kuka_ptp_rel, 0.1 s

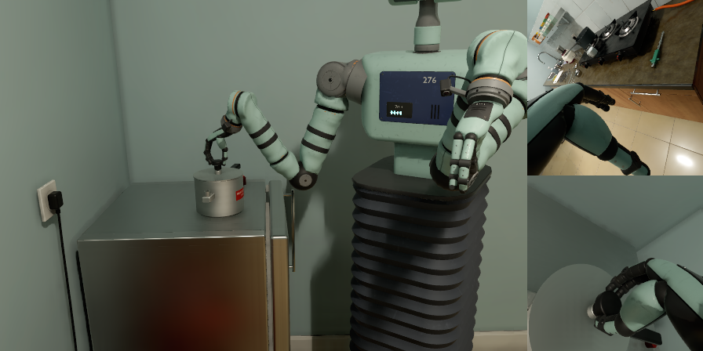R joints 9 13 50 134 49 -161 98, 226 -549 1007, 0 0 -100, 1 -100 0, 32, tips 12 16 104, 21 60 105, 5 61 105. L joints 60 -10 30 108 43 -155 45, 528 224 1144, 0 0 -100, -100 0 0, 81, tips 13 10 103, 18 -89 104, 3 -90 105. Torso joints 324. Base. Camera 1266 374 1349, -78 -56 -27, -58 82 -3

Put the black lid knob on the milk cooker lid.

R: PTP_REL {A1 -4.59, A2 2.55, A3 0.43, A4 0.59, A5 6.37, A6 4.93, A7 -5.31}
R: GRIP(39.6)
R: SET_thumb({thumb_x 0.3, thumb_y -4.3, thumb_z 0.1})
R: SET_index({index_x 0.1, index_y 4.0, index_z 0.2})
R: SET_middle({middle_x 0.2, middle_y 3.5, middle_z 0.0})
L: PTP_REL {A1 -0.28, A2 -0.01, A3 -0.17, A4 0.10, A5 -0.02, A6 0.17, A7 -0.03}
SET_torso({t1 1.2})
